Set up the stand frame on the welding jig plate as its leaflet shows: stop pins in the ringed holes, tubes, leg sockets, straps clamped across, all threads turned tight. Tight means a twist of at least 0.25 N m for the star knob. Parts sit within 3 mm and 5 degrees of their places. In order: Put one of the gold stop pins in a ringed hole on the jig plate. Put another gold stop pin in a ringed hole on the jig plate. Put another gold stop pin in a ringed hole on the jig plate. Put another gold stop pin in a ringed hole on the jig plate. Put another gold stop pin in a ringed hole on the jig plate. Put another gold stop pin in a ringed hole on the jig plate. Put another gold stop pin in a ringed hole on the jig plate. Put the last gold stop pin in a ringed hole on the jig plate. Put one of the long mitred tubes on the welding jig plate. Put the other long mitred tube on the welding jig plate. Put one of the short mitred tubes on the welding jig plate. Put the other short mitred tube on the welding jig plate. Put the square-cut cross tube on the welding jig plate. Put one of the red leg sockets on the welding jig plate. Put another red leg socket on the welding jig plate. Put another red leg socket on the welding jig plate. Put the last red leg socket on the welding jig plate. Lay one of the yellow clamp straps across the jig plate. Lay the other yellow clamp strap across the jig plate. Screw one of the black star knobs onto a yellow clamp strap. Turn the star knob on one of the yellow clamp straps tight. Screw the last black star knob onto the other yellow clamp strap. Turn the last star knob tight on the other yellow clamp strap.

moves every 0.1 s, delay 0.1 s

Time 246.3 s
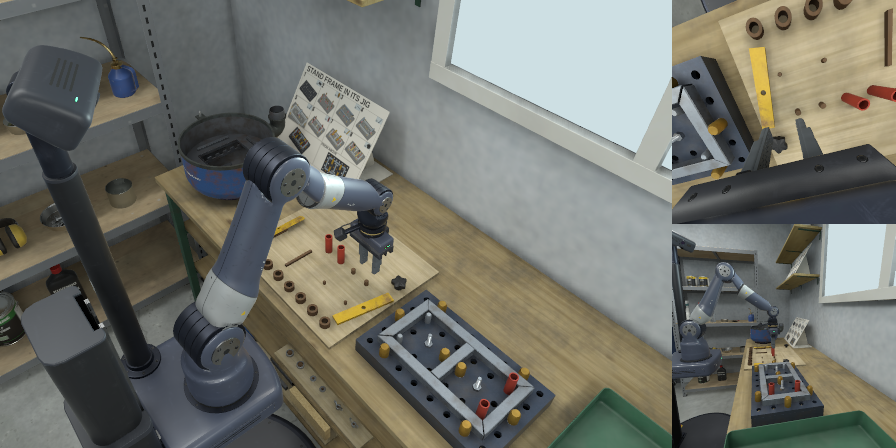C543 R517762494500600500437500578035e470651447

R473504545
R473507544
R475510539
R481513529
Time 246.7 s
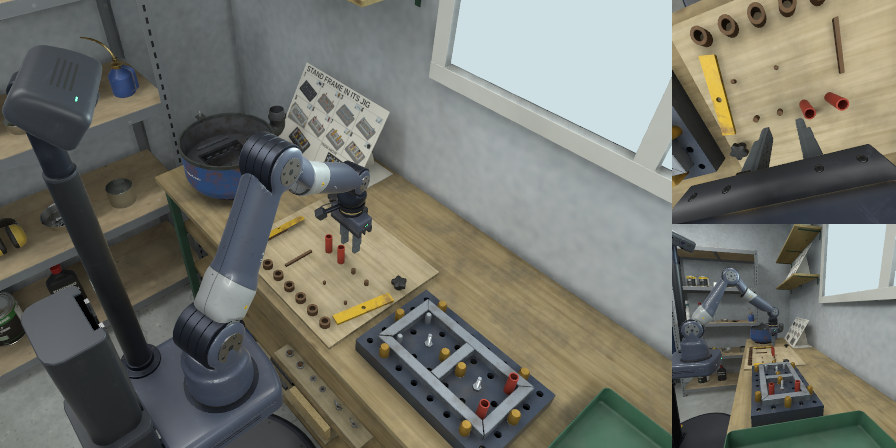C543 R504766515500600500437500578035e467656458

R489514516
R496509507
hold
R500499499
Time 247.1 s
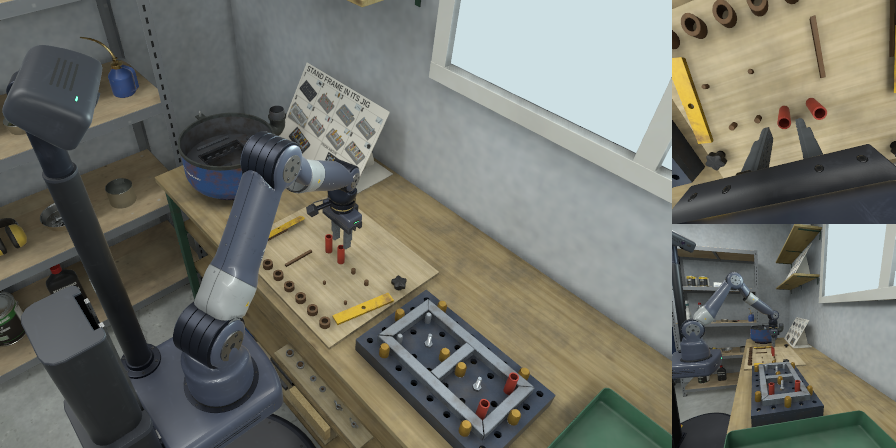C543 R502769518500600500437500578035e467658462

hold
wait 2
R501499498
R501499497
hold
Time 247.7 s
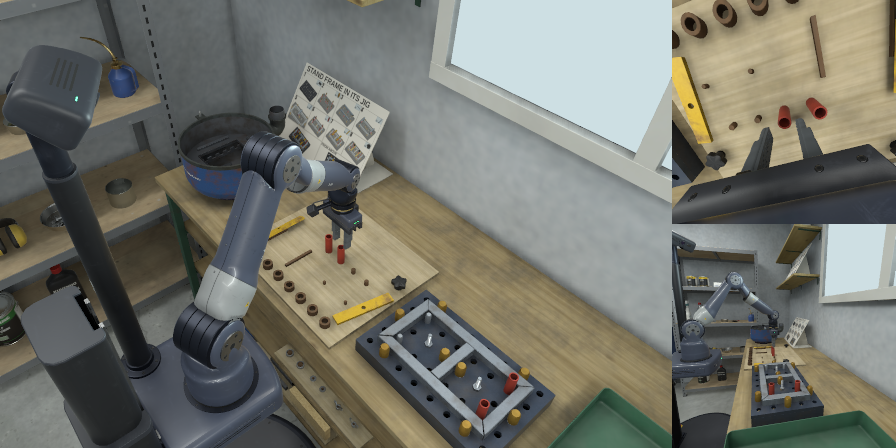C543 R503769518500600500437500578035e467658462

hold
hold
R500507499
R499515499
R499518499
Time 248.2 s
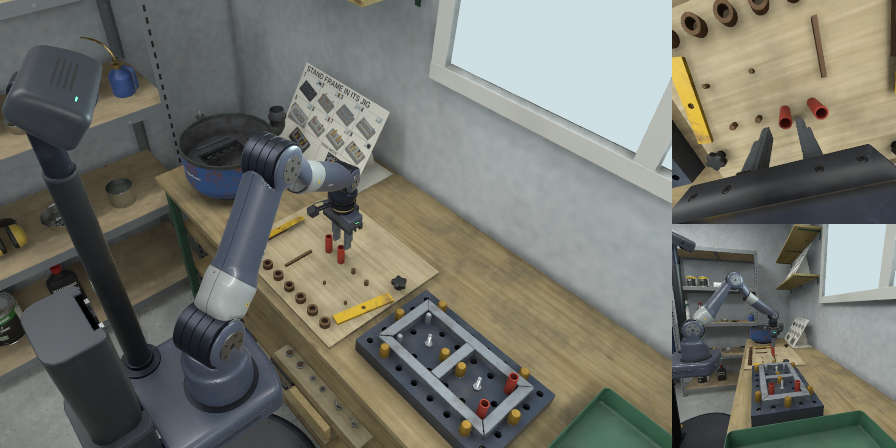C543 R503771518500600500437500578035e468660463

R499517499
R500514498
R500510498
R500505499
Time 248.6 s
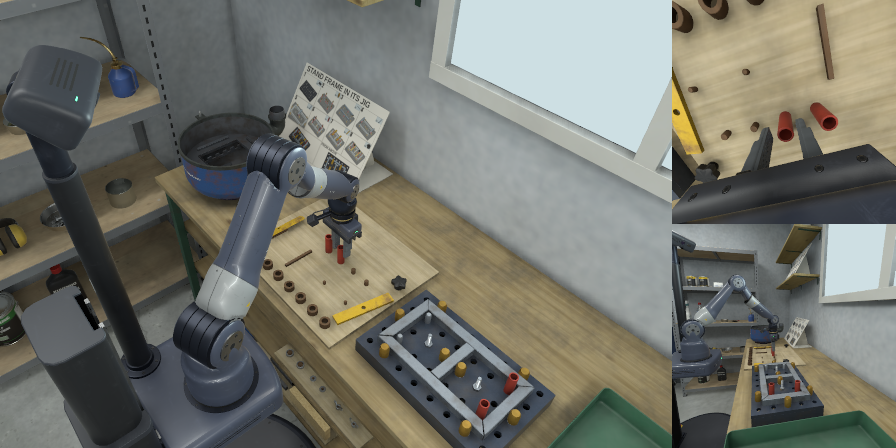C543 R502778518500600500437500578035e469662466

hold
hold
hold
R500499499500500500465
hold
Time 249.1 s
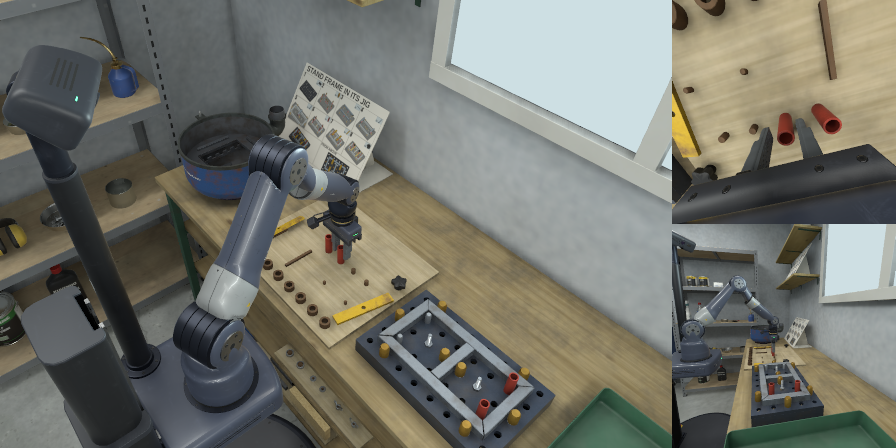C543 R502779518500600500437500578035e469663466

hold
hold
R500499498
hold
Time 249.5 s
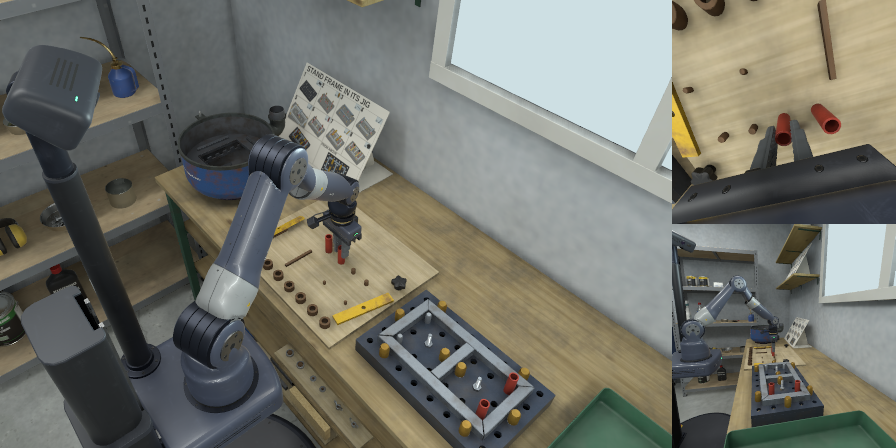C543 R502779518500600500437500578020e469663466

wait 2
R500486498
R501473497
R507464490
R515464483
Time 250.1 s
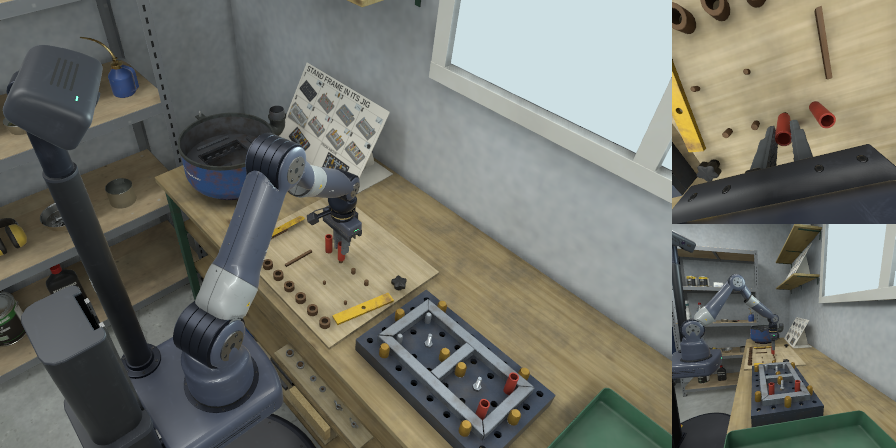C543 R503772517500600500437500578020e467658461

R524470473
R531481466
R536489461
R537495460
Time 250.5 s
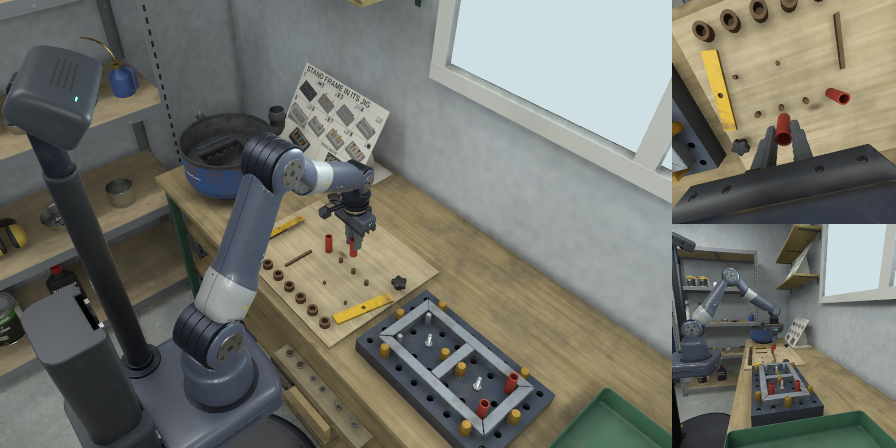C543 R514761505500600500437499578020e470653451

R537498460
R537499460
R536499460
R536499460
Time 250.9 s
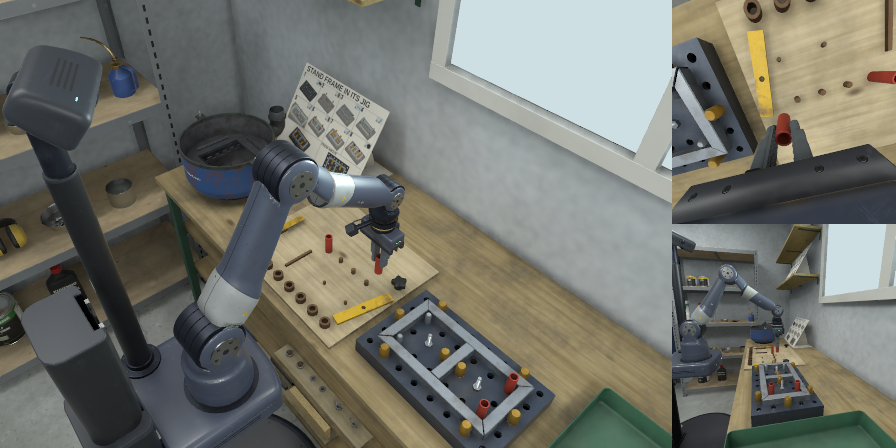C543 R530761487499600500437499578020e477653444

R536499461
R535500462
R535500462
R532499464
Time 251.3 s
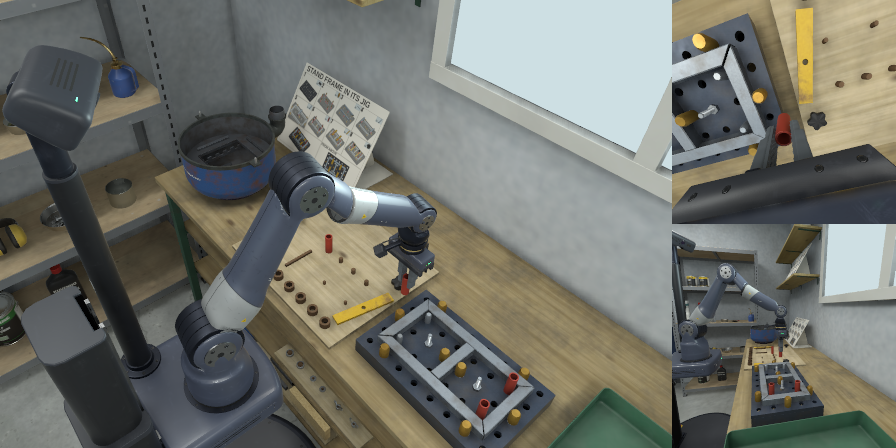C543 R546761470500600500437499578020e485656437

R525499472
R517499481
R508499490
R502499497
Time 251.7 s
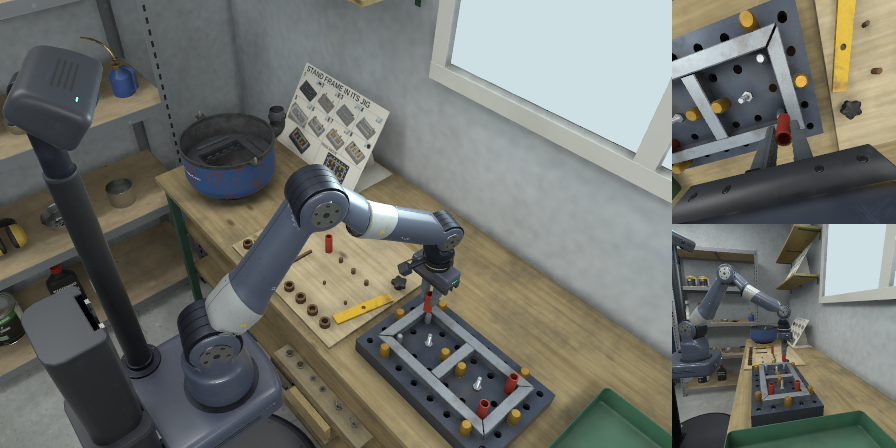C543 R556761459500600500437500578020e490658433

hold
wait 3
R499499500
R498499500
hold
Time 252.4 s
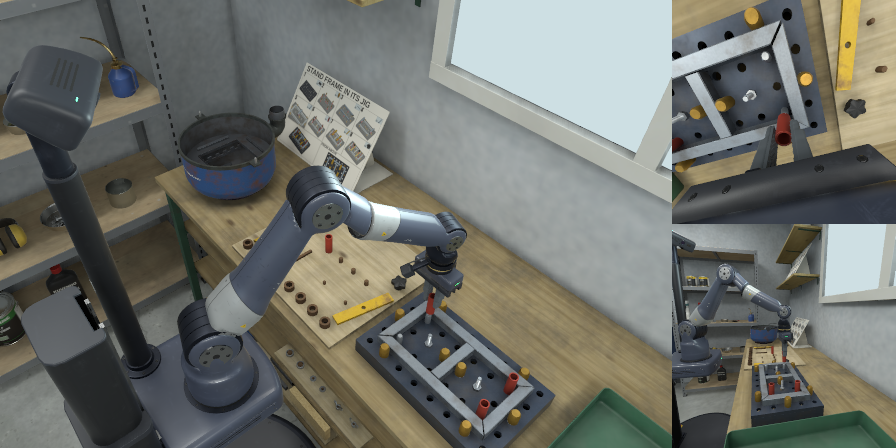C543 R556761459500600500437500578020e489658433

R499499500
hold
hold
R499506499
R499512499
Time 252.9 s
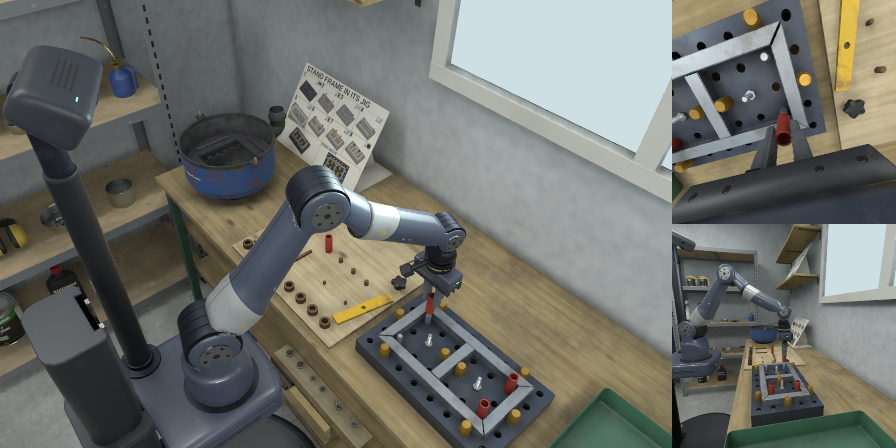C543 R556763459500600500437500578020e490658434

R499513499
R500511500
R500510500
R500510500
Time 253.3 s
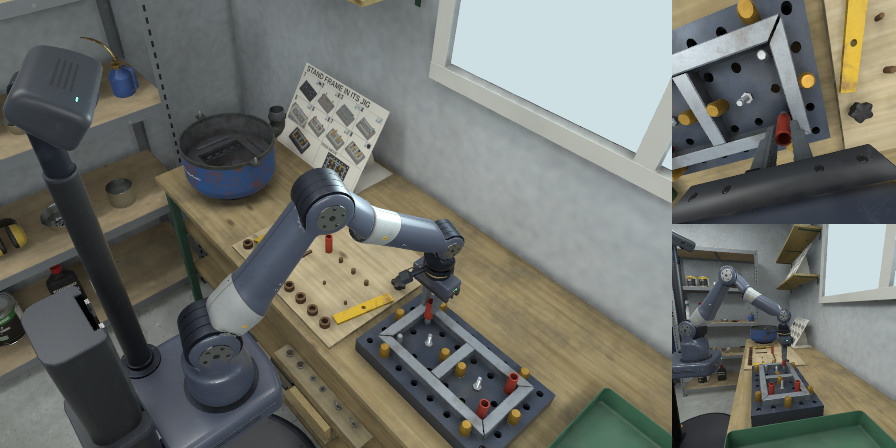C543 R556767460500600500437500578020e492660435

R499510499
R499510499
R499506499
hold
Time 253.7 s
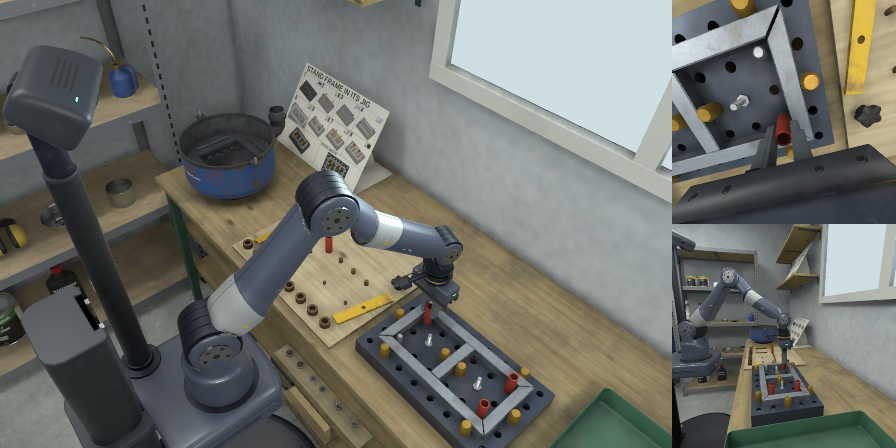C543 R556771459500600500437500578020e494662435

hold
R499500500500500500515
hold
hold
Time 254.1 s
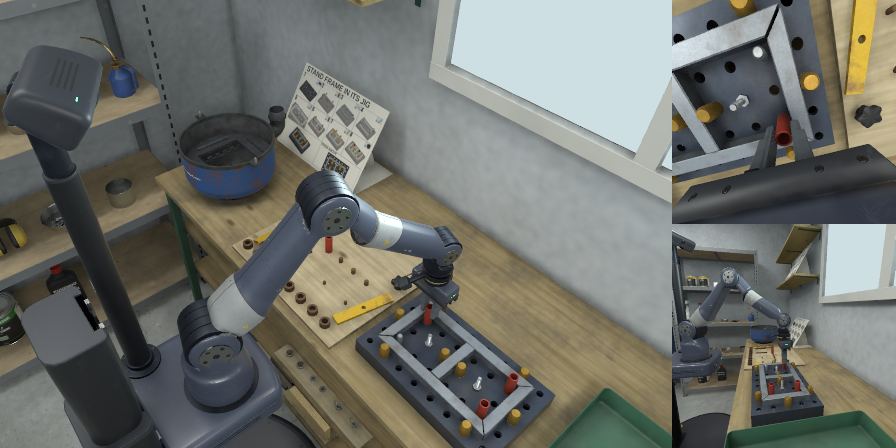C543 R556771460500600500437500578035e494662435

hold
hold
hold
R500488499
R500477499
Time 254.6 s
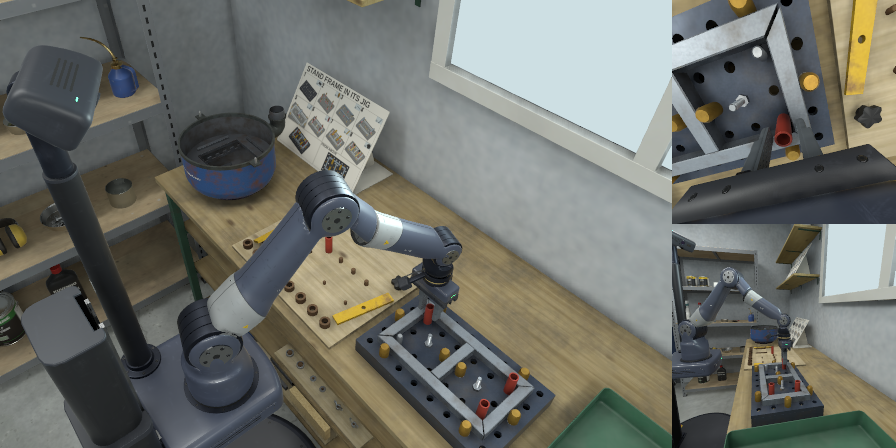C543 R556770460500600500437500578035e493661435

R498476501
R495482504
R487490513
R479496523
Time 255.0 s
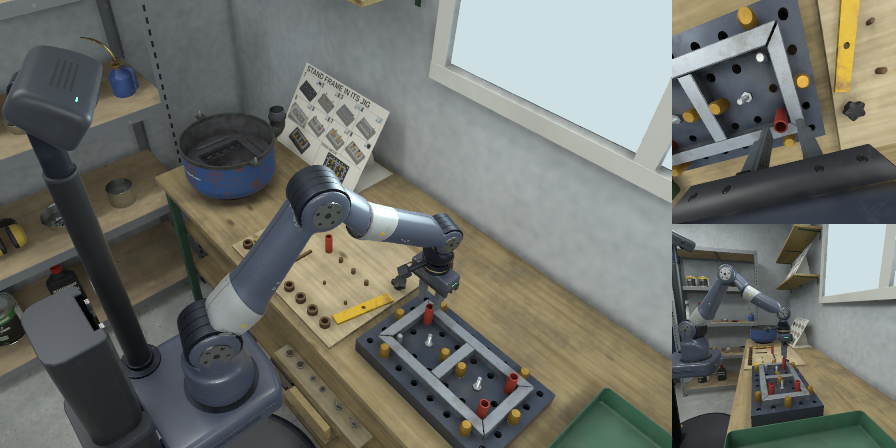C543 R553762462500600500437500578035e488657435

R471499531
R466499536
R463499538
R463500538
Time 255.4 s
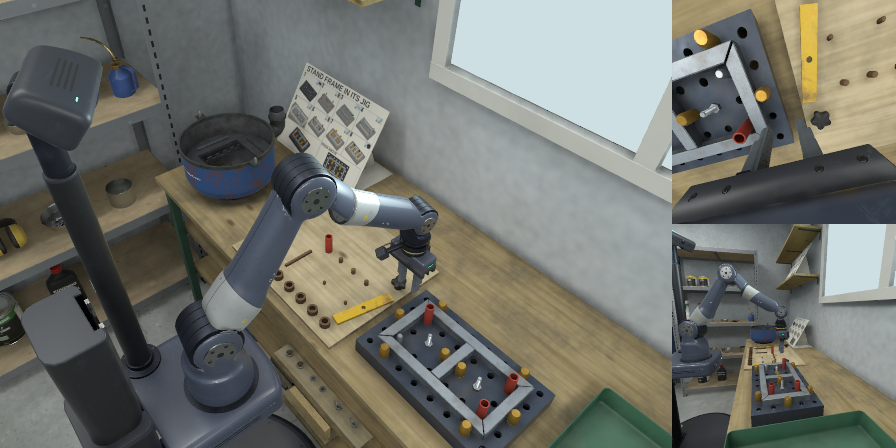C543 R540762478500600500437500578035e481654441

R463499539
R464499538
R465499537
R464500538
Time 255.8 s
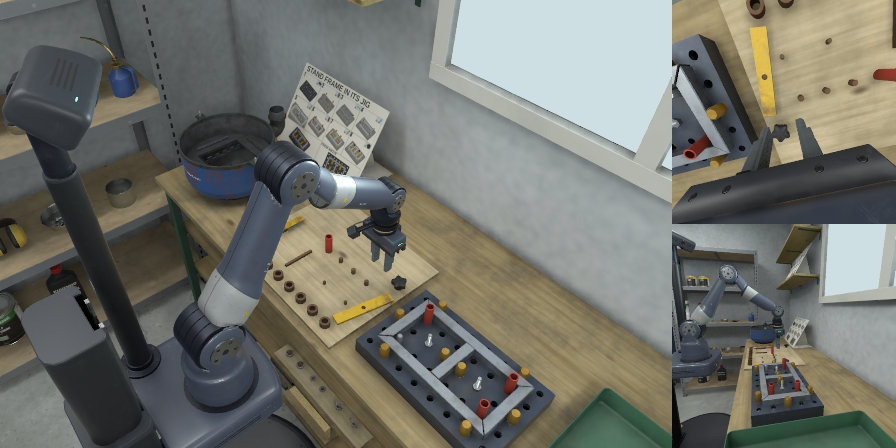C543 R524762495500600500437500578035e474653449

R464500538
R463501539
R463502539
R464503538
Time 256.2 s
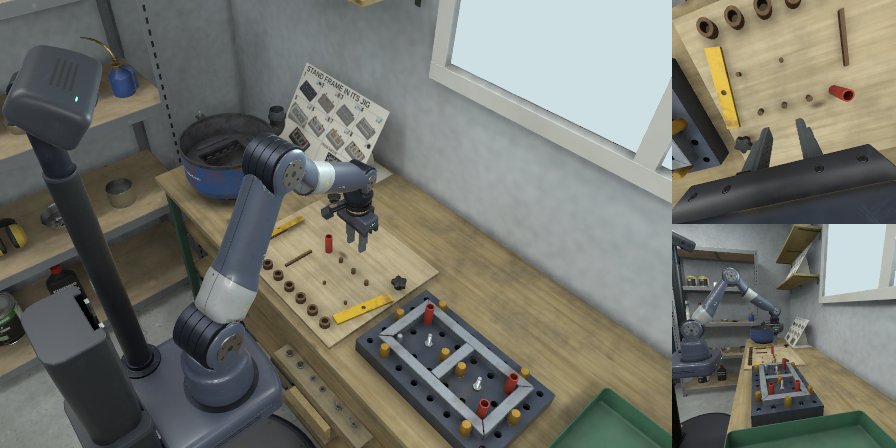C543 R508762512500600500437500578035e467655457

R466506536
R468510533
R477513525
R486514515
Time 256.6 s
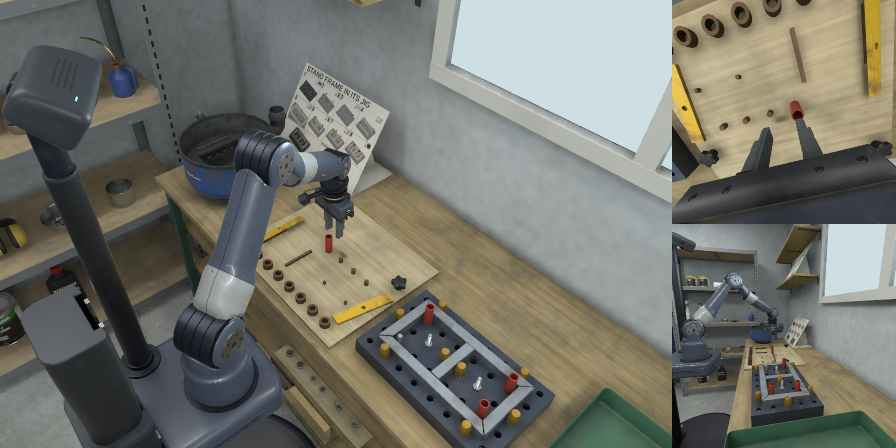C543 R495767527500600500437501578035e463659466

R494509505
hold
hold
hold
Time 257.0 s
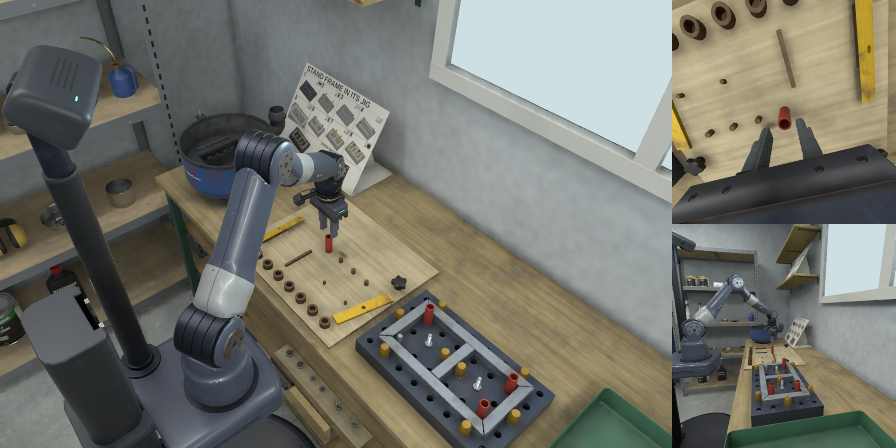C543 R493769528500600500437500578035e463661468

hold
hold
hold
R501499498
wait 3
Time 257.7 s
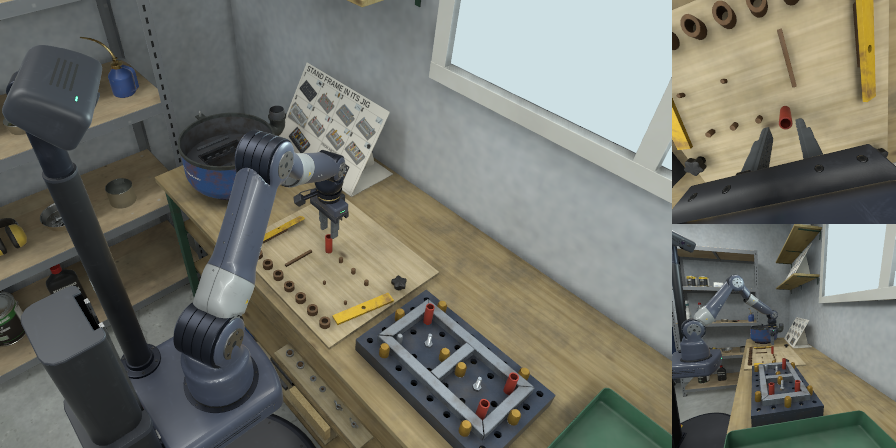C543 R494769528500600500437500578035e463661467

R500507499
R500515499
R500519500
R500517500
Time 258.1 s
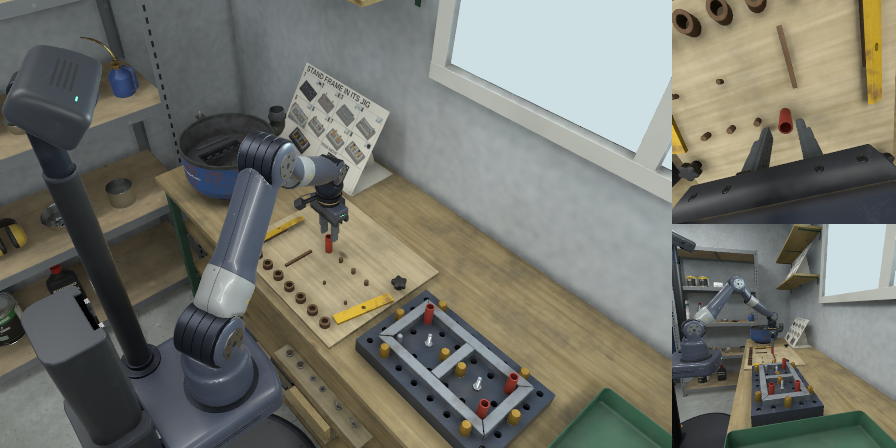C543 R494775528500600500437500578035e464663470

R500514499
R500509498
R500504499
R500501499
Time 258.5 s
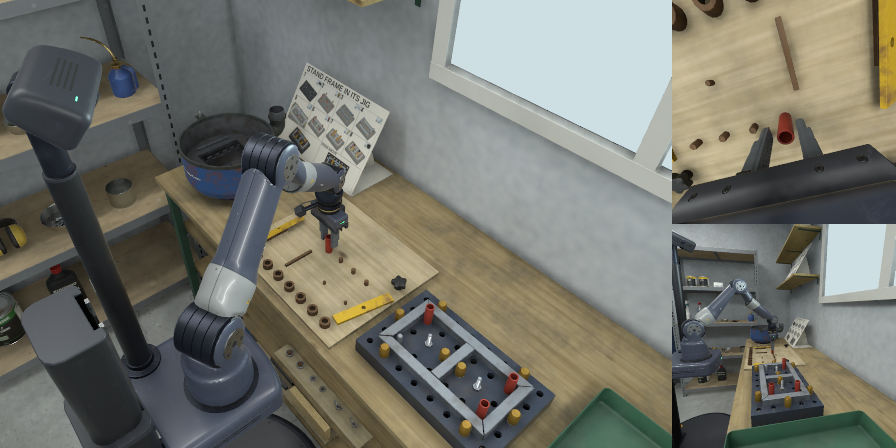C543 R494779528500600500437500578035e465665472

hold
hold
R500499499500500500465
hold
hold
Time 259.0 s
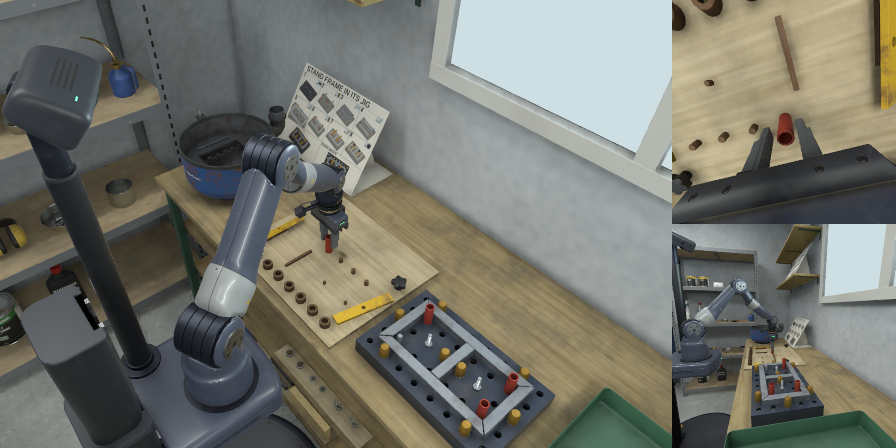C543 R494779528500600500437500578025e465665472

hold
hold
hold
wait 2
R500485499
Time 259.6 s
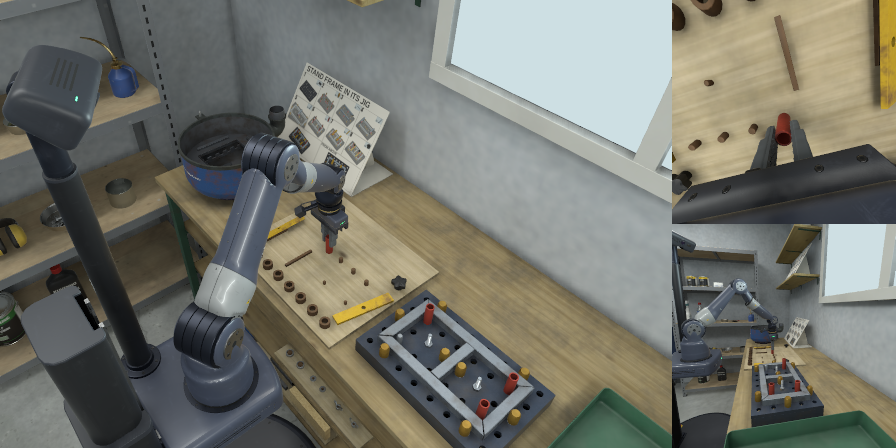C543 R494779528500600500437500578020e465665472

R501471497
R506463488
R512464476
R518471464
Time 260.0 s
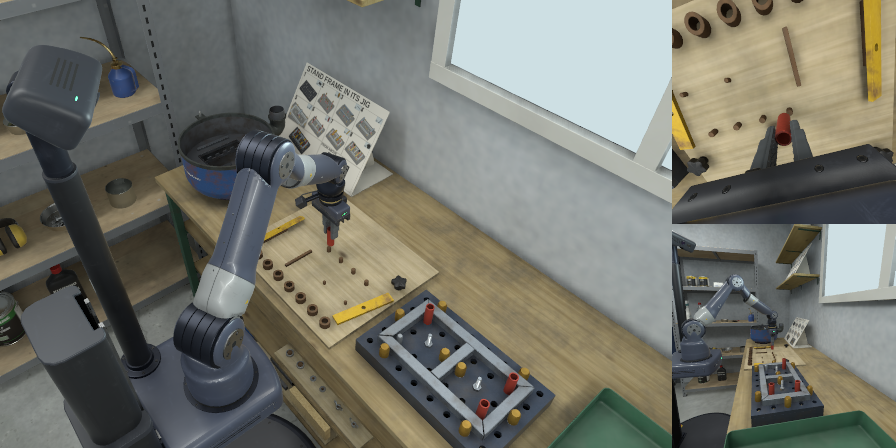C543 R496766523500600500437500578020e463658463

R522482456
R524491451
R525496450500500500500
R525498450
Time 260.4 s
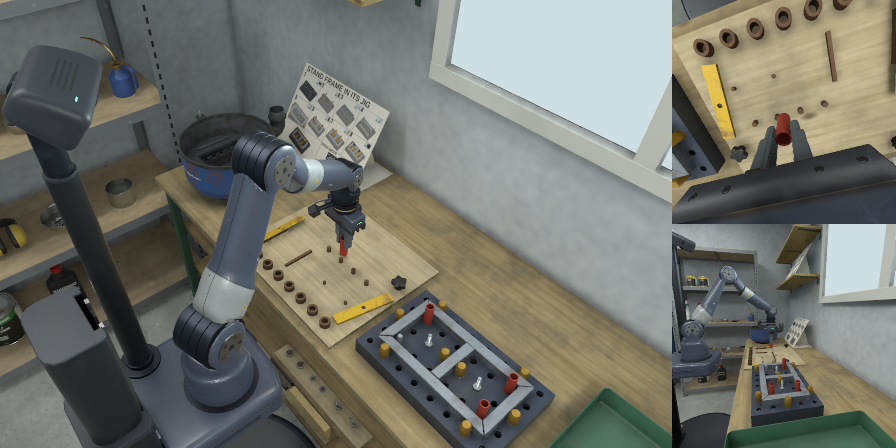C543 R506761503500600501437499578020e465651451

R525499449
R525500451
R526500450
R525499450
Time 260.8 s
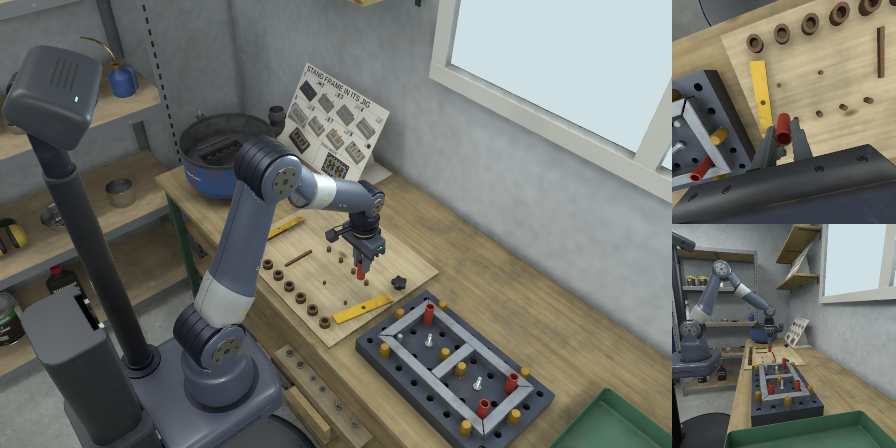C543 R518761482500600501437499578020e469647440

R525499450
R525499451
R525499451
R525499451
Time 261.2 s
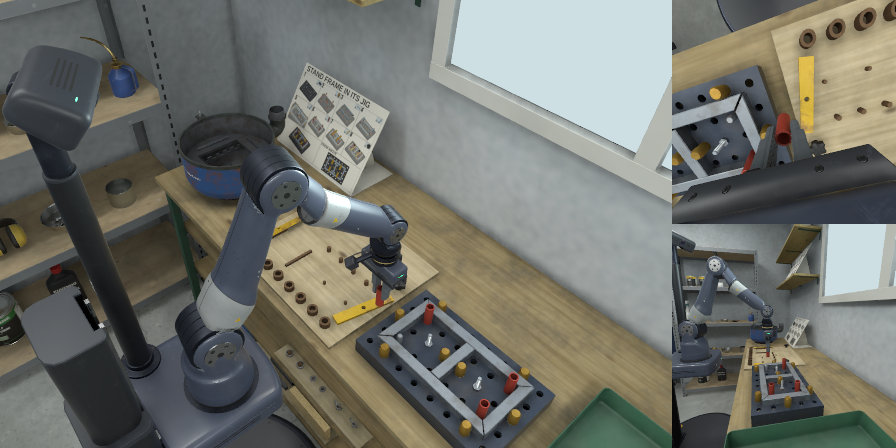C543 R528761460500600501437499578020e472646431

R523500455
R518500464
R513499475
R506499488
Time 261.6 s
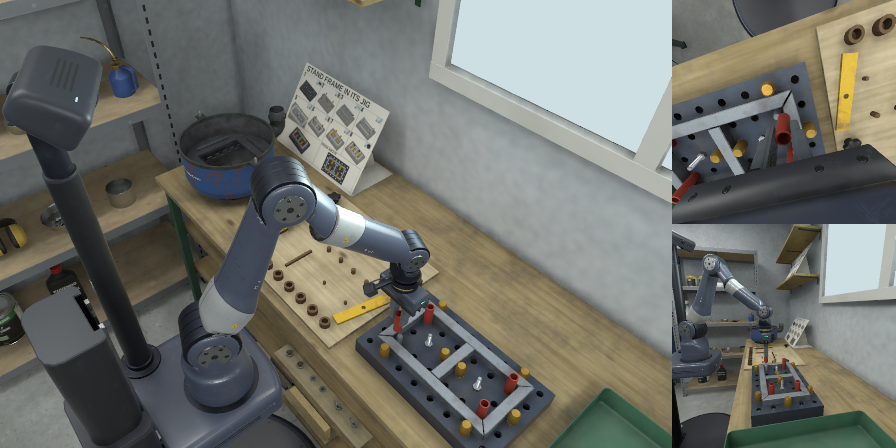C543 R537761444500600501437499578020e476647425

hold
hold
hold
hold
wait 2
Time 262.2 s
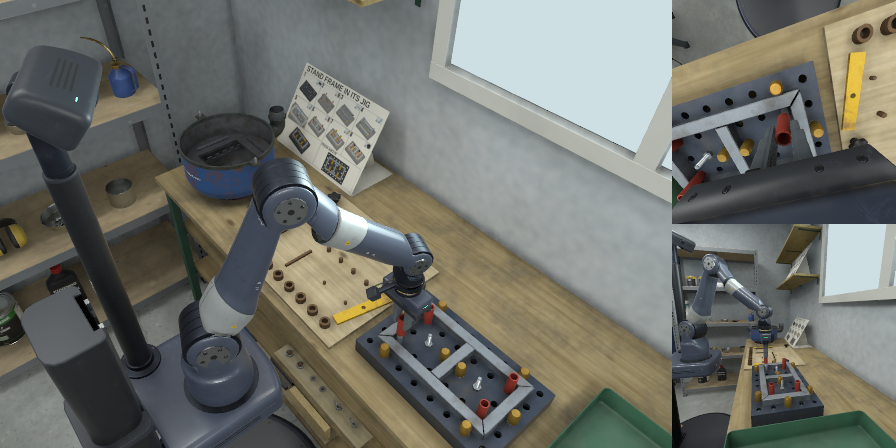C543 R537761443500600500437500578020e476647425

R499500501
hold
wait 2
R500505500
R500511500
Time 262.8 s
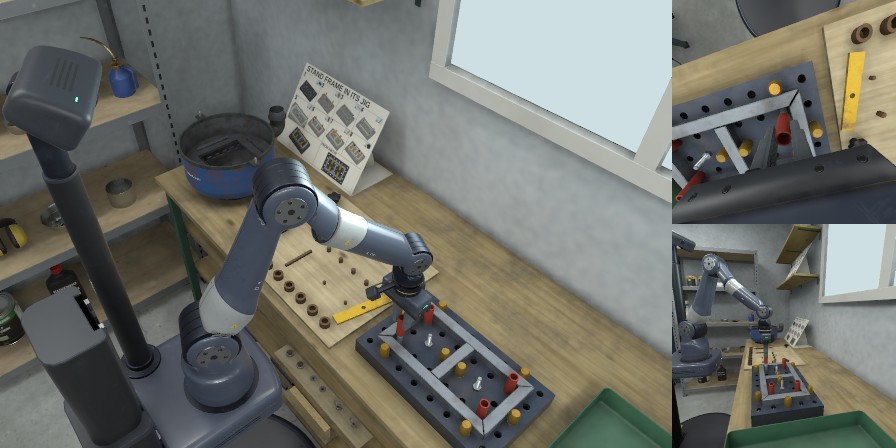C543 R537761444500600500437500578020e477647425

R500513500
R500512500
R499511499
R499511499
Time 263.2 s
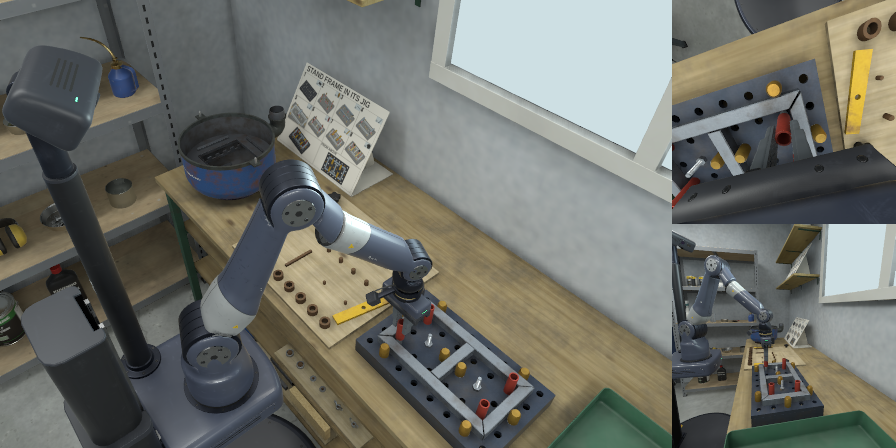C543 R537767444500600500437500578020e480649426

R500510500
R500509500
R500506500
hold
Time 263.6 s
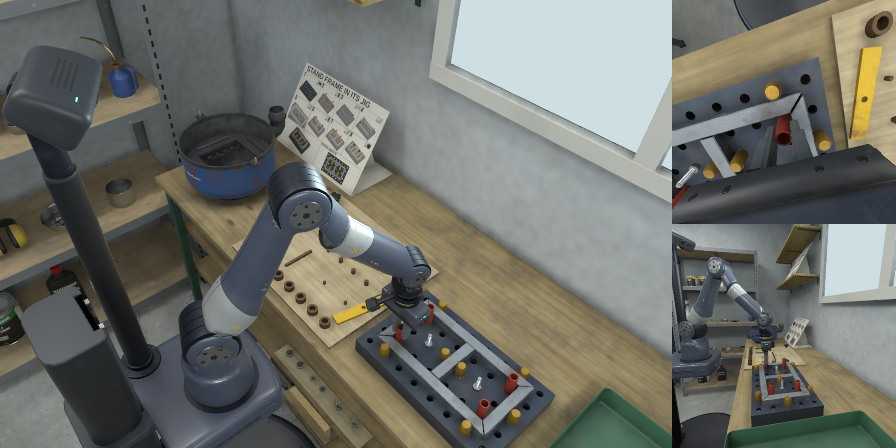C543 R537771444500600500437500578020e482651427

hold
R500501499500500500515
hold
hold
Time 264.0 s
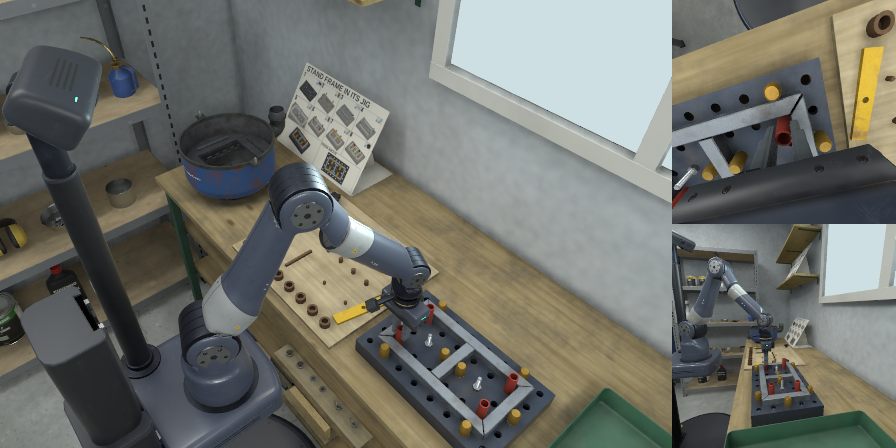C543 R537772444500600500437500578029e483651427

hold
hold
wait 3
R499487500
R499476500
